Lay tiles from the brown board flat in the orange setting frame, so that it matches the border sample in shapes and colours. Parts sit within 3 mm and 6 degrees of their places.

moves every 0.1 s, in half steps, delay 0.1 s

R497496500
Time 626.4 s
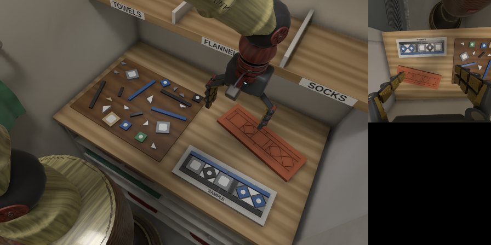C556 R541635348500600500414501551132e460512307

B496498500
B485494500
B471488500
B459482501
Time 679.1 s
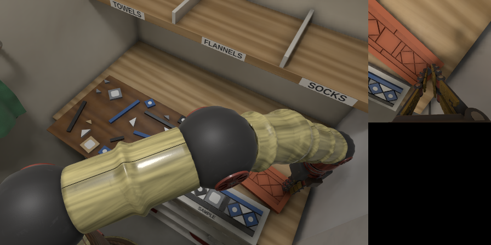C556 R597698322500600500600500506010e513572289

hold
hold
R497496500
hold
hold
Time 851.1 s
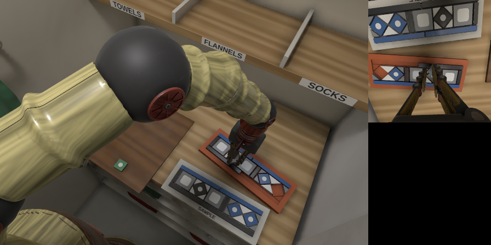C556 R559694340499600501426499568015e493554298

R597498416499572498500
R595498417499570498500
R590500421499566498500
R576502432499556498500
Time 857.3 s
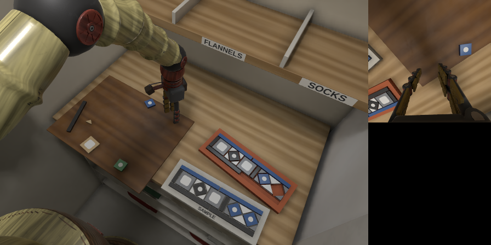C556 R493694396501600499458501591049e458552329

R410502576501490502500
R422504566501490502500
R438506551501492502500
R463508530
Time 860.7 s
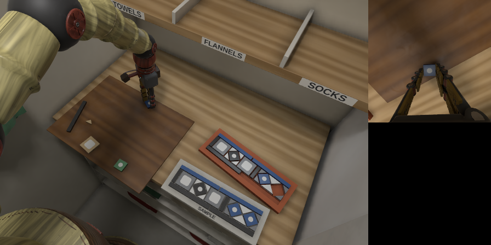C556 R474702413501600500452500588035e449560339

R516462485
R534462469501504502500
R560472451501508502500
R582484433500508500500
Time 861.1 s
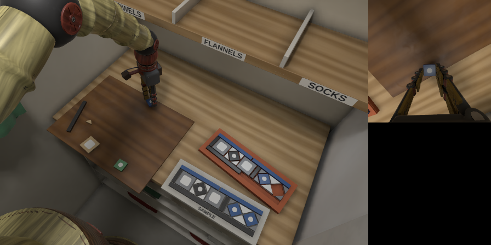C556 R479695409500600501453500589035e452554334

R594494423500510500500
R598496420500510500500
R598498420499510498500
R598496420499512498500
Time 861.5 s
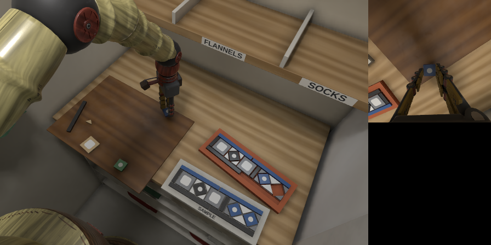C556 R499694394500600501460499592035e463551326

R599496419499512498500
R599496419499510498500
R598496420499510498500
R598498420500512500500
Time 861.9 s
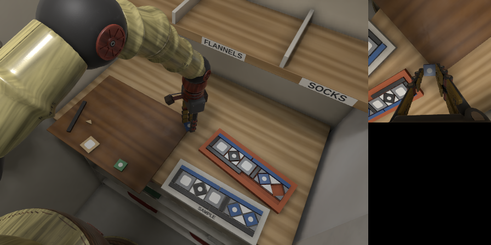C556 R520694377500600501467499594035e474551317

R598496420500512500500
R598496420499510498500
R599496422499510498500
R599498422499510498500
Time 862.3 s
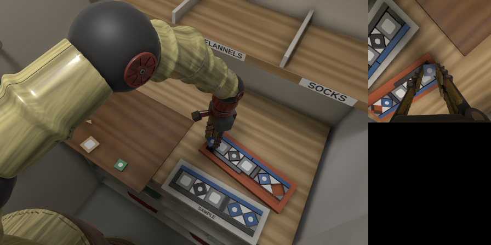C556 R541694360500600501475499597035e485553308

R597496423499512498500
R596496422499512498500
R596496422499510498500
R596496422499510498500
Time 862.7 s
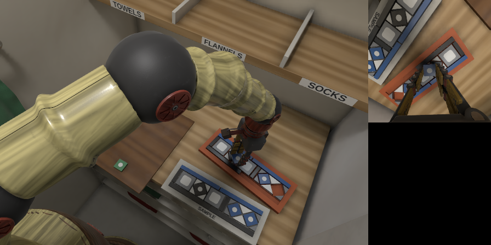C556 R563694343499600501483499599035e497557299

R593498424500510497500
R588500428500510497500
R576502438499510498500
R560502451499508498500
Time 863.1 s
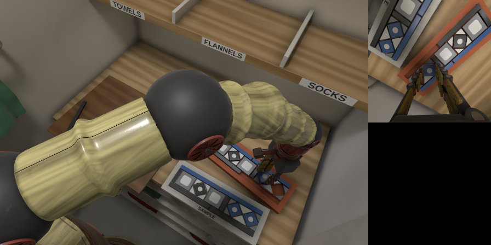C556 R583695327499600501491499600035e507564291

R537504470
R517502483
R505500493
R499498498
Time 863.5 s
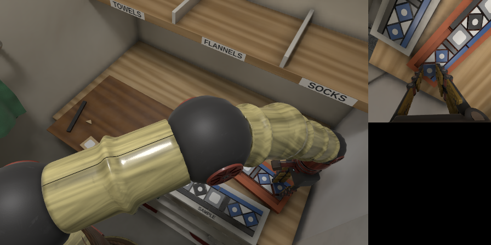C556 R591696321499600501493499600035e510567288

R497498500499502498500
hold
hold
hold
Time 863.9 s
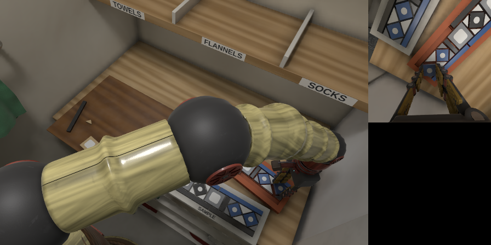C556 R591697321500600500494500600035e510567288

hold
R496496501
R493496501
hold
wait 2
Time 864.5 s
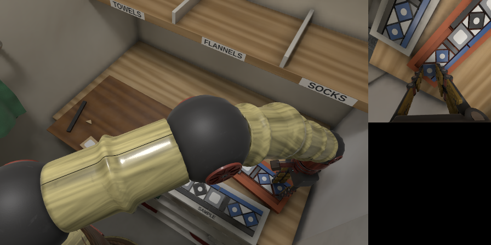C556 R590697321500600500494500600035e509567289

R498502501
R497508503
R496508501
R497504500
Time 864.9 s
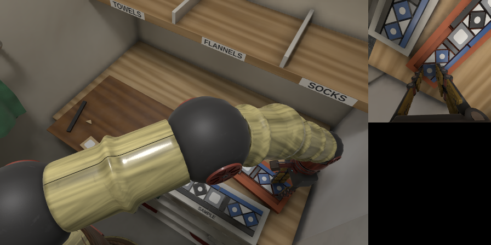C556 R590699322500600500494500600035e510568289

R497500500
hold
hold
R496496498500498500506
hold
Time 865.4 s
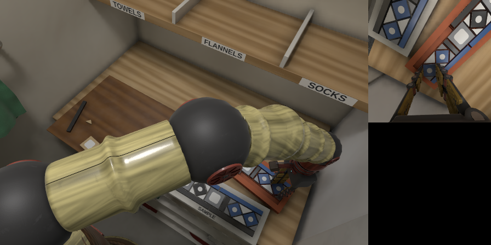C556 R590699322500600500494500600035e510569289

hold
hold
hold
hold
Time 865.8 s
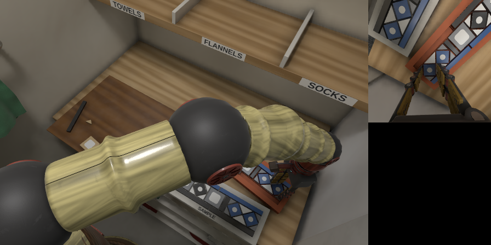C556 R590699322500600500493500600041e510569289

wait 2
R497488500
R496480501
R479474506502498499500
R456474515500492500482
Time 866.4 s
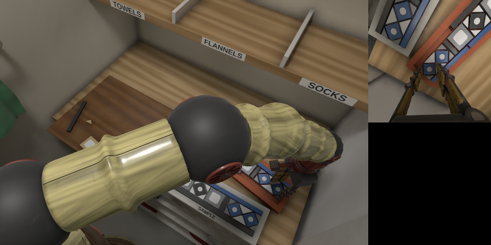C556 R589697322500600500493500600041e508566289

R426480530500486500500
R402488541500480500500
R386494547500478500500
R382494548498476501500
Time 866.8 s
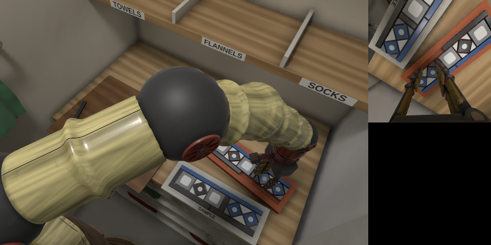C556 R570694331501600500480500598036e498556293

R380498546500476503500
R383498547501478502500
R382496548501478502500
R382496548500476503500
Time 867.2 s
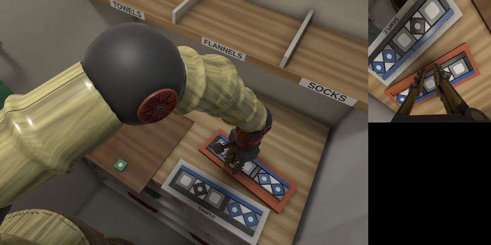C556 R545694341501600500463500593023e486548299

R382496548500476503500
R382498548501476502500
R382496548501476502500
R382496548500478503500
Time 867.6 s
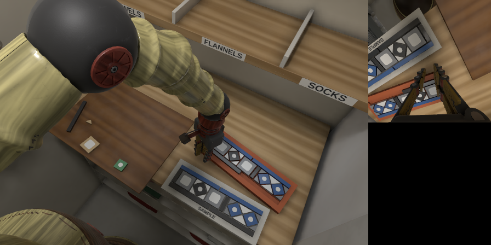C556 R520695351501600500447500585023e473543305

R383496549500478503500
R383498549501476502500
R383498549501476502500
R384498548501476502500
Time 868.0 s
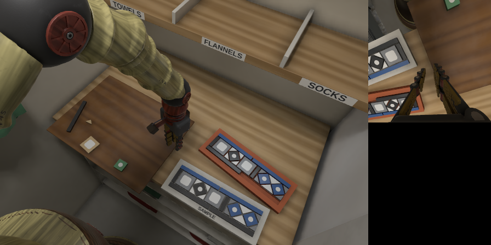C556 R495695362501600500433501575023e459540311

R384496548501476502500
R384496548500476503500
R384498548500476503500
R384498548501476502500
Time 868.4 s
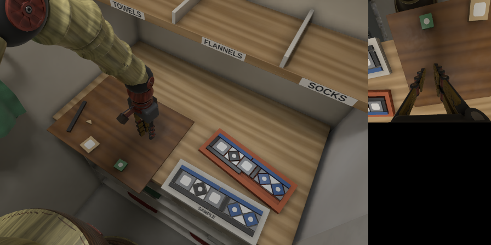C556 R473694372501600500423501563023e449539316

R384498548501478502500
R384496548500478503500
R386496550501476504500
R386498550503476503500
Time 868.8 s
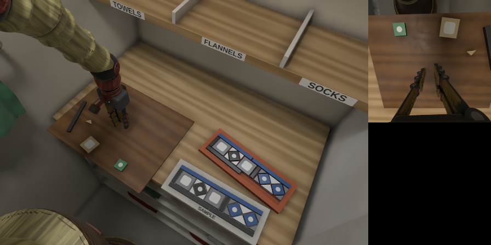C556 R445695384501600499412501547023e433540323

R386496550501476502500
R384496548500476503500
R387500548500478503500
R393504546503478503500
